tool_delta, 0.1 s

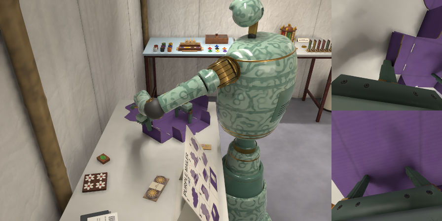R 83 967 1514, 0 100 0, -70 0 71, 101. L -119 909 1326, 12 99 11, 70 -16 69, 0. Base. Camera 982, -2 51 86, 100 3 0

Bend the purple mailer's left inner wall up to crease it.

R498499508500500500501 L501500524490500500500 B500500500
